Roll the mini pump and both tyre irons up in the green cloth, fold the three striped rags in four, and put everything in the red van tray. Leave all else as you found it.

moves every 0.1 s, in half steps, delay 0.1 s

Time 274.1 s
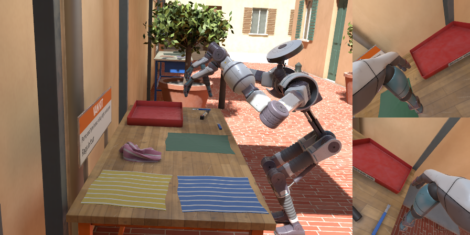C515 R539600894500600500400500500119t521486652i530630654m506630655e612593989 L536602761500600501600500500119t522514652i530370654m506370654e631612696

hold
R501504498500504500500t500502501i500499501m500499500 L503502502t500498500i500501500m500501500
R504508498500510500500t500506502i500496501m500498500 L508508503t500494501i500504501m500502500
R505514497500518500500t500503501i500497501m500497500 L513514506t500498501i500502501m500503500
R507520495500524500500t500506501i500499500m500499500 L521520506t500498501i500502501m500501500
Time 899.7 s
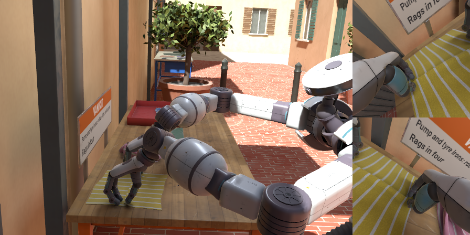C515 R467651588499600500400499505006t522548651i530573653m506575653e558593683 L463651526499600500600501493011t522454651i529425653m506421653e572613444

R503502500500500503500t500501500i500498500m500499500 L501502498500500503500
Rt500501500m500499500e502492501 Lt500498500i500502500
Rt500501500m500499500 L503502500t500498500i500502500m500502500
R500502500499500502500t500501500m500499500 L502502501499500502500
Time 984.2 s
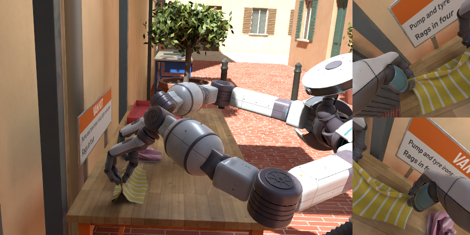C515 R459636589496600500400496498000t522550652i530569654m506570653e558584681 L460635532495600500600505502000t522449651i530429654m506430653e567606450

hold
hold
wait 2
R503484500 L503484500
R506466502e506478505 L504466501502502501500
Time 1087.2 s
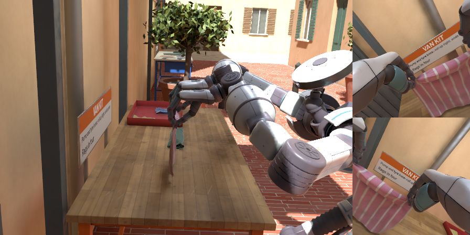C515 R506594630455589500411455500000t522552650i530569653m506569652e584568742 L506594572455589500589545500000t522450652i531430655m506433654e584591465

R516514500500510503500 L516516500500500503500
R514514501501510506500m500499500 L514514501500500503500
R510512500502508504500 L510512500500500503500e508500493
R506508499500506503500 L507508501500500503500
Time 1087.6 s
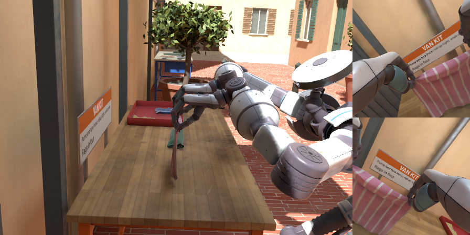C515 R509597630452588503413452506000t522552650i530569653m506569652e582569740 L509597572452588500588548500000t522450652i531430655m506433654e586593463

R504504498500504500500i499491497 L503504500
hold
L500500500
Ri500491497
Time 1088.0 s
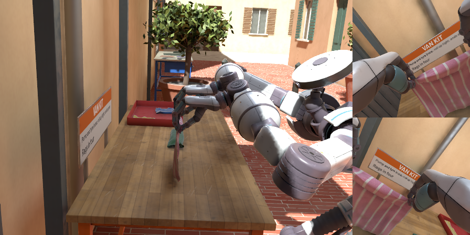C515 R509598630452587504413452507000t521552650i529569654m506569652e581568739 L509598572452588500588548500000t522450652i531430655m506433654e586593463

hold
Rm501499500
Rt502510497
hold
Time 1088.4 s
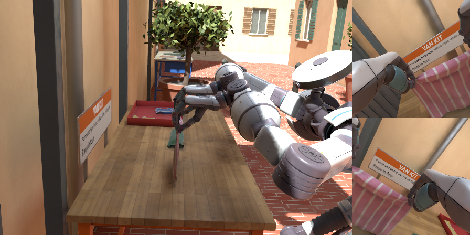C515 R509597630452588504413452507000t522552651i530569654m506568653e581568739 L509598572452588500588548500000t522450652i531430655m506433654e586593463

Ri500491497m500498500
Ri500490496
Rt501510496m500498499
Rt501511496m500498499
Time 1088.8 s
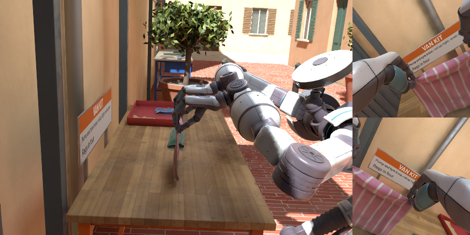C515 R509597630452588504413452507000t522552651i530569654m506568653e581568739 L509598572452588500588548500000t522450652i531430655m506433654e586593463

hold
hold
hold
hold
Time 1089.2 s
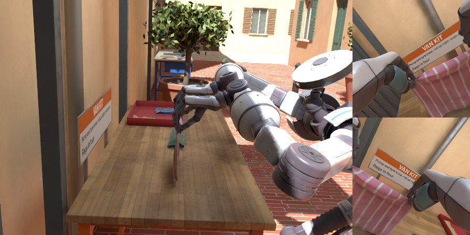C515 R509597630452588504413452507000t522552651i530568654m506568653e581568739 L509598572452588500588548500000t522450652i531430655m506433654e586593463

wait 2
R497502500 L497502500
R494504501 L494504501
R490510500500500497500e498500499 L490508500
R486514499e498498499 L486512499500500497500
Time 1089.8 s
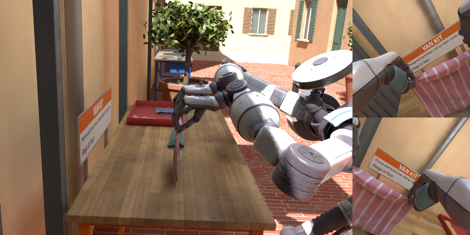C515 R508599630453588504412452507000t522552651i530568654m506568653e581569739 L508598572452588500588548500000t522450652i531430655m506433654e586593463

R483516499500500497500 L481516498
R479516501500500497500 L478518498500500497500
R476518501500500497500 L477520500500500497500
R474520500498498496500 L473522502501500496500
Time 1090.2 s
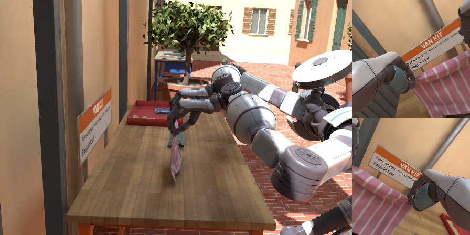C515 R504602630455589504411454507000t522552651i530568654m506568653e580570738 L504602572454589500589546500000t522450652i531430655m506433654e585595464

R470524499499498494500 L469526501501500493500
R463530502501498493500 L464528500501500493500
R457534499499498492500e491512493 L458532498501500493500e491508508
R454536500498498493500e489512491 L456536498501500493500e489506511
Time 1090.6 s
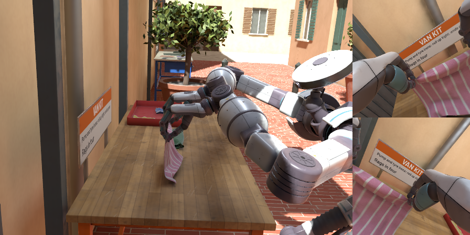C515 R496609630460591503409460506000t522553651i530568654m506568653e578573737 L496609572459591500591541501000t522450652i531430655m506433654e582597466

R454536500499498494500e487514490 L454536500499500494500
R454538500499498494500 L453538501499500494500
R452538500499498492500 L453540498501500493500
R452540500499496492500 L452540500500500490500
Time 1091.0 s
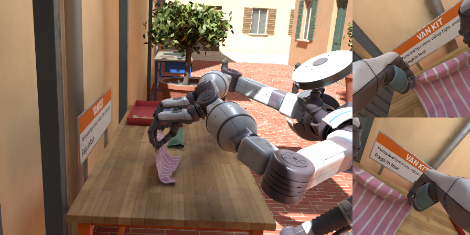C515 R486617630465594502406465505000t522553651i530568654m506568653e574577735 L486617572465594500594535501000t522450652i531430654m506433654e579600469

R452540500499496492500 L452540500500500490500
R450542502499496492500e484514485 L450542499499500492500e484508518
R449544500500496490500e484510482 L449544500500500490500
R449542500500498490500 L447542499500500490500
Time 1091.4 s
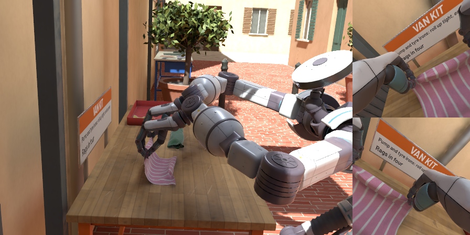C515 R475627630472596501404472502000t522553651i530568654m506568653e571581731 L475626572473596500596527500000t522450652i531430654m506433654e575603474

R449542500497498490500 L450544499502500491500
R452542500497496490500 L453542498502500491500
R456536501499496492500 L457536499500500490500
R462530500501498493500e483506476 L462530500499500492500
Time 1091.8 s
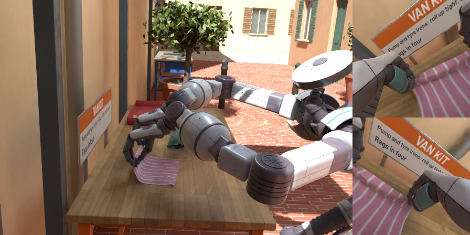C515 R465636630480598500402480500000t521553651i530568654m506568653e566585726 L465636572481598500598519501000t522450652i531430654m506433654e570606480

R467526500501498493500 L467526500499500494500t501486495
R471520498499500494500 L470522499501500496500
R473522502500500497500 L473522499501500496500e489502517
R473522502500500497500 L474522500501500496500e489500517
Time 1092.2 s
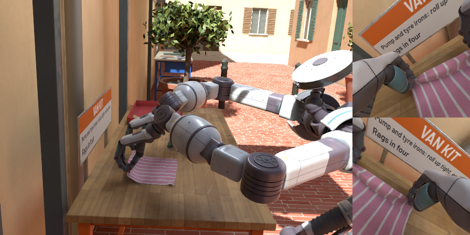C515 R458641630485599500401485500000t521553651i530568654m506568653e563586722 L458641572486599500599514501000t522450652i531431654m506433654e567607484

R474522500501500496500 L474520500500500497500e488500516
R477520500501500496500 L476520499500500497500e486504517
R477516500501500496500 L478516498501500496500
R480512500498500496500 L482512501501500496500
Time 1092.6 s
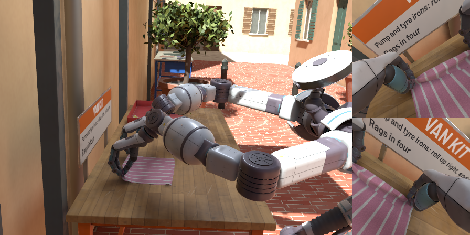C515 R453645630489599500401489500000t521553651i530568654m506568653e561588718 L453645572489599501599511501000t522450652i531431654m506433654e565608488

R486512499498500496500 L484512500498500496500
R487510500501500496500 L487510500498500496500
R490506500 L492506501500500497500
R496504499 L496504499501500498500
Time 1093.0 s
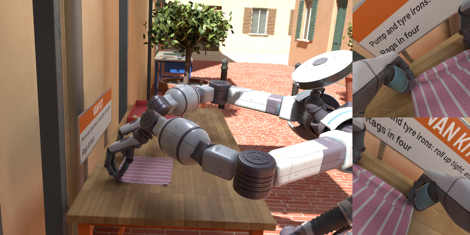C515 R450648629492600500400492499000t521553651i530568654m506568653e559590715 L450648572492600500600508500000t522450652i531431654m506433654e563608491

R499500502500500500500 L498500499
hold
R500500500
hold
hold
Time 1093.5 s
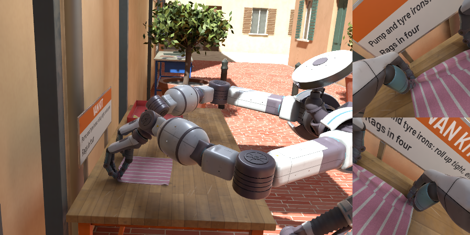C515 R450648630492600500400492499000t521553651i530568654m506568653e559590715 L450647572492600500600508500000t522450652i531431654m506433654e563608491

hold
Rt501507498i499492498m500499500 Lt501487495m500503498
Rt501505498i499493498 Lt500494498i499506498m500501499
R497500500t501504499i499494498m499500500 L497500500t499504501i499499500m500496501
R494500501t501499500i500499499m500502500 L494500501t499507501i499497500m500494501
R493500499t501493501i500504500m500505501 L494500501t499508501i500496500m500494501
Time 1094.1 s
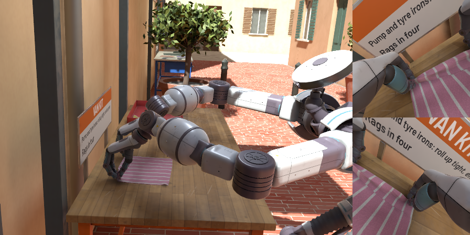C515 R449648630492600500400492499000t521551651i530568654m506569653e559590715 L449648572492600500600508501003t522453653i530430654m506429654e562608491

R493500499t501489502i500508501m500507502 L493500499t500508500i500494500m500494500
R493500499t500492502i500505501m500504501 L490500500t500503500i500497500m500498500
R490498500t500493501i500505500m500505500 L490500500t500504500i500496500m500496500
R486498502t500497500m500502500 L487498500
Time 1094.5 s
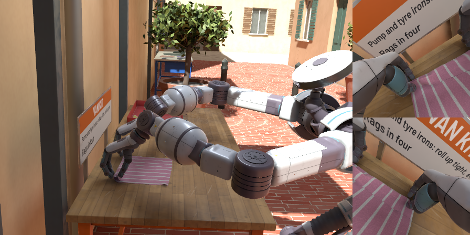C515 R447648629492600500400492499013t521541653i530575654m506575654e558590713 L448648572492600500600508500015t521460653i530424654m506424654e562608492

R482496501t500495500i500505500m500505500e494496488 L482496501t500505500i500495500m500495500
R483494499t500498500i500502500m500502500e492490484 L482494501t500503500i500497500m500498500
R486492499500500500500t500496500i500504500m500504500 L487494500t500505500i500495500m500495500
R493490499i500502500m500502500 L494488498t500503500i500497500m500497500
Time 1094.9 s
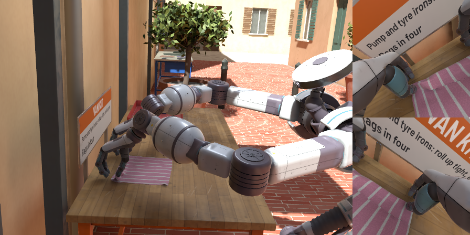C515 R444646629493600500400493499021t521537653i530579654m506579654e557589711 L444646572493600500600507500025t521465653i530419654m506419654e560607495

R499484502t500494500i500505500m500505500 L500482500t500505500i500495500m500495500
R502474501t500498500i500502500m500502500 L502474501t500502500i500498500m500498500
R504468501t500495500i500505500m500505500 L504470501t500505500i500496500m500496500
R508472499t500498500i500502500m500502500 L507472501500500497500t500503500
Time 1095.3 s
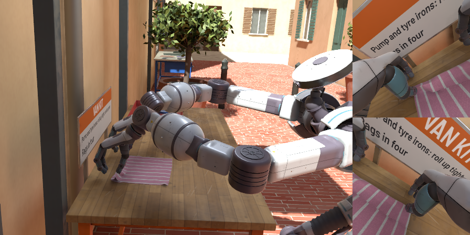C515 R444641630492600500400492499030t521533653i530583654m506584654e557587711 L444641572492600500600508500034t521469653i530415654m506415654e560605495

R510478500500500497500t500495500i500505500m500505500 L510480500t501505500i500495500m500495500
R526486500499500494500t500498500i500502500m500502500 L526488500500500497500t501502500i500498500m500498500
R551490500501500493500t500495500i500505500m500505500e514484524 L551492500499500494500t500505500i500495500m500495500e514490473
R572494498501500493500t500497500i500502500m500502500e521482535 L571492500499500492500t500503500i500498500m500498500e521490463
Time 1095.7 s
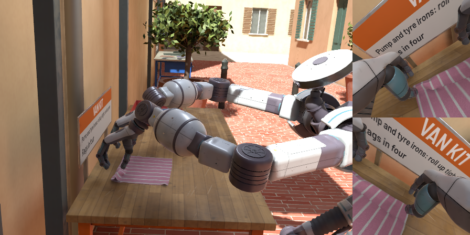C515 R450638629496600500400496499039t521528653i530588654m506588654e559585714 L450638572495600500600505501043t521473653i530410654m506410654e562604492

R583494502501500493500t500495500i500505500m500505500e523486539 L581492500502500491500t500506500i500495500m500495500e521492463
R581500500501500493500t500494500i500506500m500506500e525492540 L581500500501500493500
R575512498m500505500e520502533 L577512499
R562518495e518504529 L561518500
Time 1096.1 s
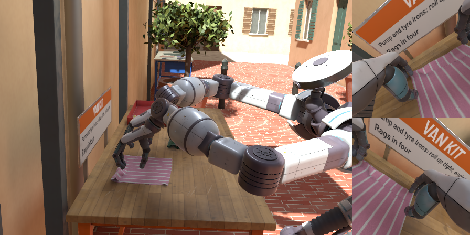C515 R468638629499600500400499499052t521522653i530595654m506595655e564583723 L468638572499600500600501500053t521479653i530405654m506405654e568603483

R547520496e512504520 L544520499
R528514497e507502511 L528514499
hold
hold
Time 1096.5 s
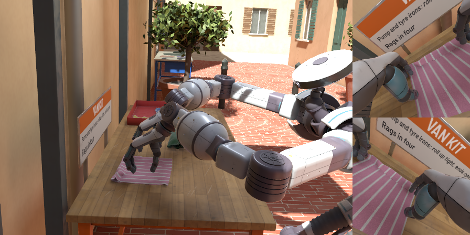C515 R475641629499600500400499499054t521521653i530595654m506595655e566584725 L475641572499600500600501500053t521479653i530405654m506405654e570604480

hold
hold
hold
R493504499499502502500 L489504501
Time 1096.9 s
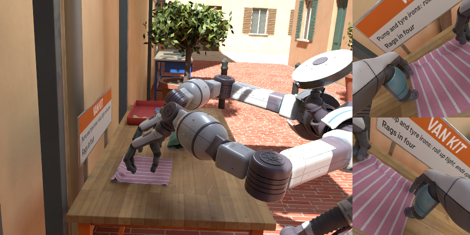C515 R475641629500600500400500499054t521521653i530595654m506595655e566584725 L475641572500600500600500500053t521479653i530405654m506405654e570604480

R483510499i500499500m500499500 L476508501500502500500
R473518499500502503500 L465516503
R468522498500504503500t501501500 L459520503500504500500t500499500i500501500m500501500
R476522499500504503500 L466520501500504503500
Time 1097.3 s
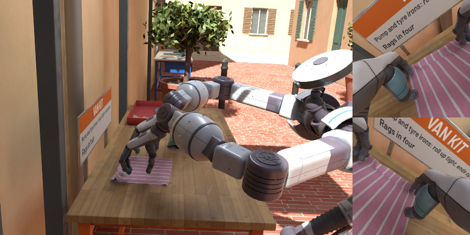C515 R469644628498600500400498502053t521521653i530595654m506595655e564586723 L468644572500600500600500499053t521479653i530405654m506405654e568606483

R487520500 L477518500
R497516500 L490516500
R500514500e500498500 L497516500500502500500
R500514500e500498500 L500518500
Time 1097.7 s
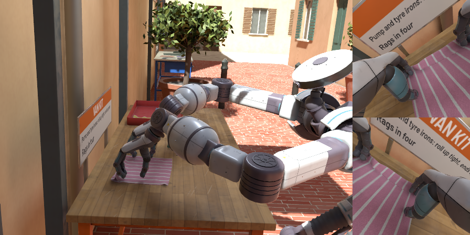C515 R468648628497600500400497502052t522522653i530595654m506595655e563588722 L465648573499600500600501497052t521478653i530406654m506406654e567608484

R498514499500502500500 L500518500
R498510499 L500512500
R500508500 L500510500
hold
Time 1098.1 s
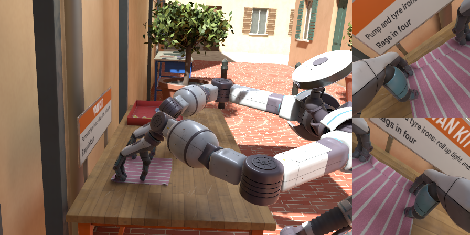C515 R468650628498600500400498503052t521522653i530595654m506594655e563588722 L465651573499600500600501497052t521478653i530406654m506406654e567610484

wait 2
Rt500502500i500497500m500497500
R497506500t500503500i500498500m500499500 Lt500497500i500502500m500501500
Rt500507500i500496500m500498500 L497504500t500493500i500504500m500502500
Rt501509499i500496499m500497499 Lt501492499i500505499m500503499
Rt501508499i500496499 Lt501492499i500505499m500503499
